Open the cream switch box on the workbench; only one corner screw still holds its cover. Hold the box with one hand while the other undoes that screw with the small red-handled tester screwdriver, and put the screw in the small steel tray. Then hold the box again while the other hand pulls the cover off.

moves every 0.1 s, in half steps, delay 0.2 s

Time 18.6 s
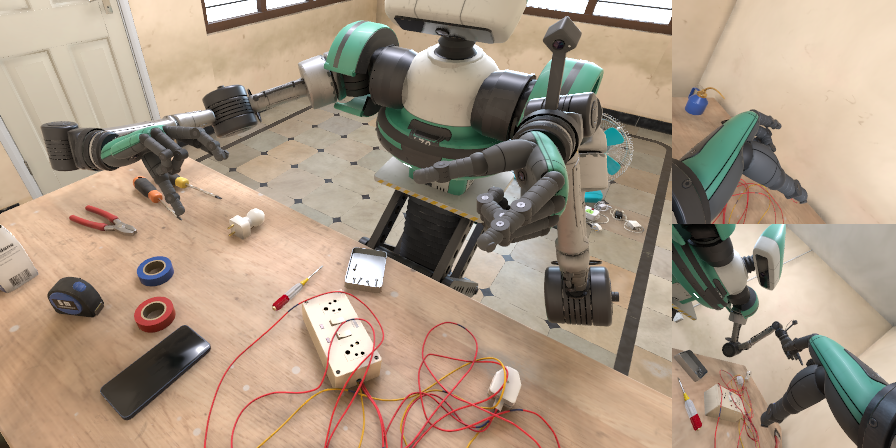C538 R449581380574554460564425516096t515488623i523606624m506606625r490540571l479538571e446587456 L529551323406520472473509596071t515512623i515395624m506457574r490460566l479461560e602622359

Rt500508501i500489501m500492500 L493504504493504495500t500492501i500512501
Rt500511501i500486500m500488500 L483512507486508491500t500489501i500515501
Rt500513501i501488500m500488500 L472522512476516482500t500488501i500511500
Rt500512500i501488500m500488500 L460530516467522476500t500488500i500511500
Rt500512500i500487500m500488500 L449540520457528468500t500489500i500512500
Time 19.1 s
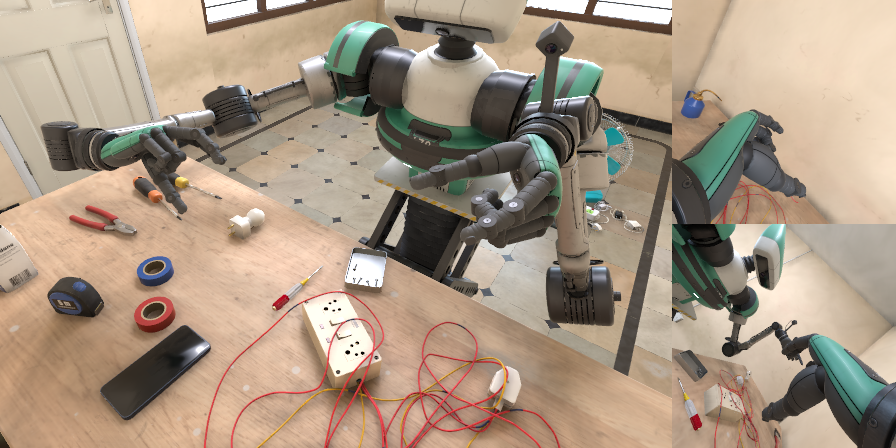C538 R449581380574554460564425516085t515496624i523594625m506598625r490540566l479539560e446587456 L527552324406522474476514596057t515504624i515408625m506457574r490460566l479461560e603622360

Rt500511500i500488500m500488500 L442548526450532463500t500490500i500511500
Rt500511500i500488500m500488500 L439552530445534460500t500489500i500512500e564476492
Rt500510500i500495500m500488500 L439554534443536460500t500490500i500505500e558464483
Rt500510500i500495500m500495500 L444554537443536460500t500491500i500505500e546458477
Rt500503500m500495500 L447556541445536460500t500499499i500506499e535452471
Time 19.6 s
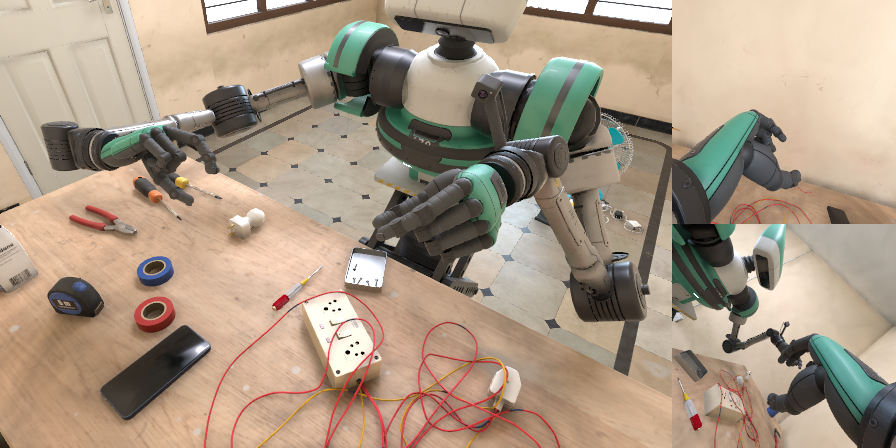C538 R449581380574554460564425516047t515514625i524574625m506579625r490540566l479539560e446587456 L514563331410541484509553584030t515487625i515426626m506457574r490460566l479461560e617621361

Rt500503500i500498500 L450560545445536460500t501484496i502521494m500500498r500500498l500500498
Rt500503499i500498499m500497499l500500499 L455562550445536460500t500497500i500501500m500499500r500500499l500501500
Rt501514497i499494499m500494498r500501498l500500498 L460564555445536460500i500497501m500500501
Rt500502500i500499500m500499500r500501500l501500500 L463566560445536460500t500504502i499490503r500500501l500500501
Rt500507499i500497500m500496500r500500499l501500499 L468570565443536458500
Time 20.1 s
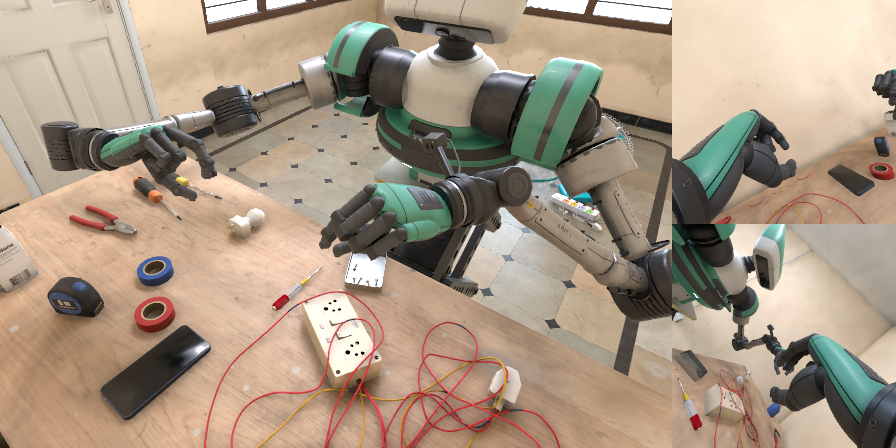C538 R449581380574554460564425516031t515523624i524569625m506570625r490540566l479539560e446587456 L500580342425564484554574541008t516472623i516441623m506456573r490460565l479461559e624609354

Rt499494501i500504501m500503501r500500501l500500501 L473572571443536458500i499497500
L476574574445536458500t500499500
L481578577445536460500
L483580581445536460500
L488578582447534459500
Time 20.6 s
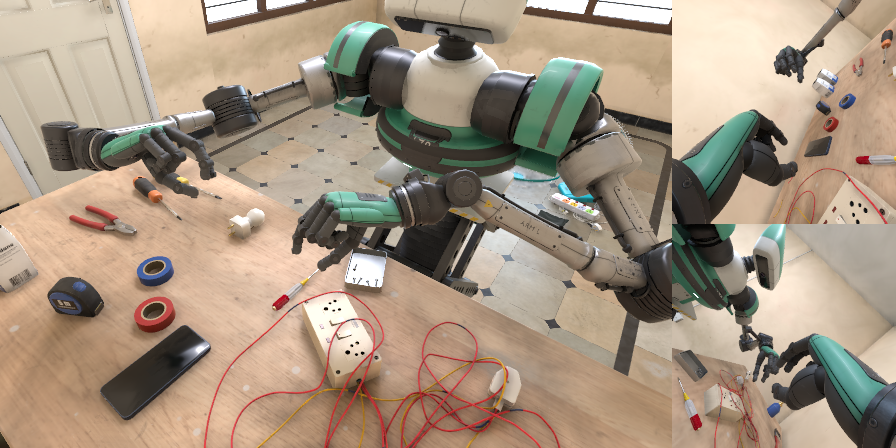C538 R449581380574554460564425516027t515526624i523568625m506568625r490540566l479539559e446587456 L493599358444576469582554484017t515476625i515431625m506457575r490460566l478461560e618602347

L490570575452530465500
L492560563462526471500
L495542546471518479500
L498528529481512485500
L501512514
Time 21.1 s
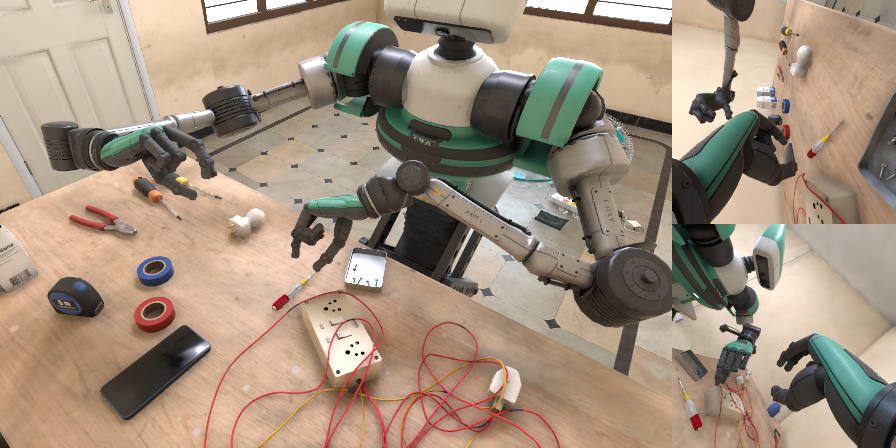C538 R449581380574554460564425516030t515524624i523569626m506569625r490541566l478539560e446587456 L490618377456574448583511445016t515475625i515431625m506457575r490460566l478461560e602602345

L501504506
hold
hold
L495508497
L492520491500502498500
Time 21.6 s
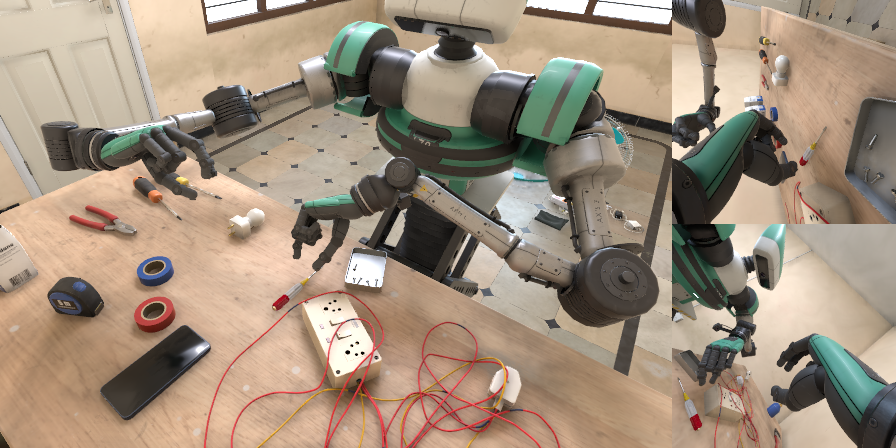C538 R449581380574554460564425517030t515524624i523569626m506569625r490541566l478539560e446587456 L490622381458572444580500440016t515475625i515431625m506457575r490460566l478461560e597603346

L489532488
L489538488e505504503
L487540488
L490538490
L493532493
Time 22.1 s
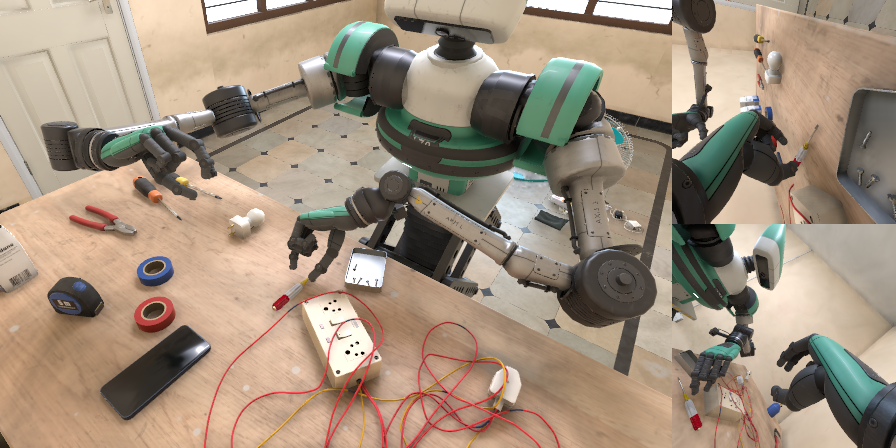C538 R449581380574554460564425516030t515524624i523569626m506569625r490541566l478539560e446586456 L488629379458572445580499439016t515475625i515431625m506457575r490460566l478461560e598604347

L497522496500502500500
L500512498
L500508500
L500504500
hold
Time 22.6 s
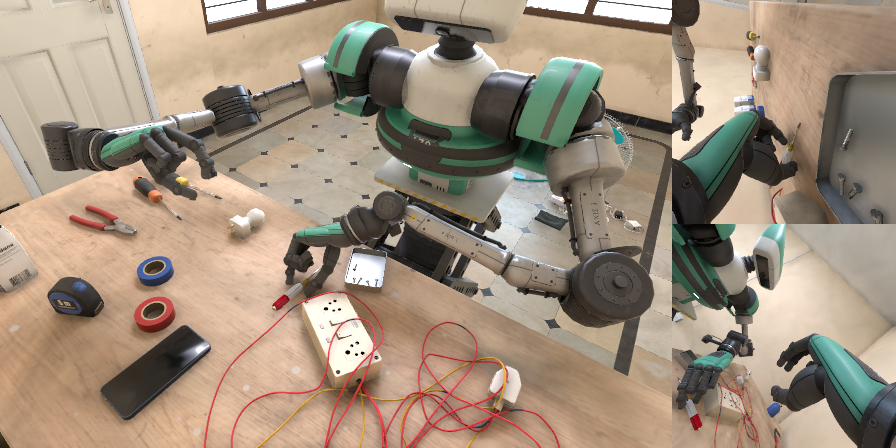C538 R449581380574554460564425516030t515524624i523569626m506569625r490541566l478539560e446587456 L487635377458572445579500439016t515475625i515431625m506457575r490460566l478461560e599606347

hold
Lt500494500i500504501
L500500500
Lt501494500i501506500
Lt500495499i501509499
Lt500495499
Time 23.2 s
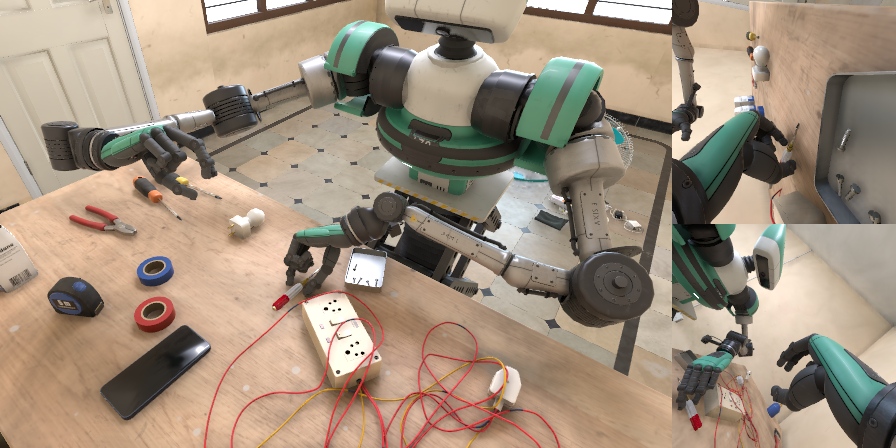C538 R449581380574554460564425517030t515524624i523569626m506569625r490541566l478539560e446587456 L487635377458572445579500439010t515470625i515433626m506457574r490460566l478461560e599606348

Lt500496500i501507500
Li501506500
Lt501499499i501505498
Lt501492497i502511496m500500498r500500498l501500498
Lt502485495i503515494m500500497r500500497
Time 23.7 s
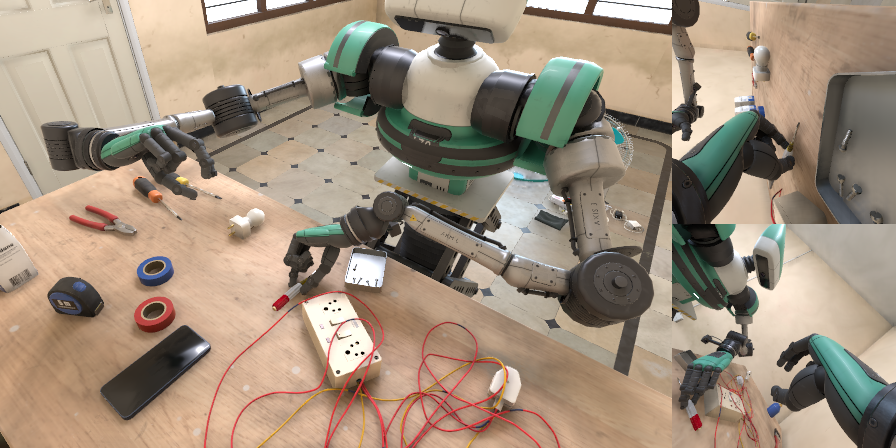C538 R449581380574554460564425517030t515524624i523569626m506569625r490541566l478539560e446587456 L486635377457572445579500439003t515466625i515440627m506457574r490460566l478461560e599606348

Lt502484494i503516494m500500497l501500497
Lt502484495i503517494m500500497r500500497
Lm500500497r500500497l501500497
Lt501485495m500500497r500500497
Lm500500497r500500497l500500498
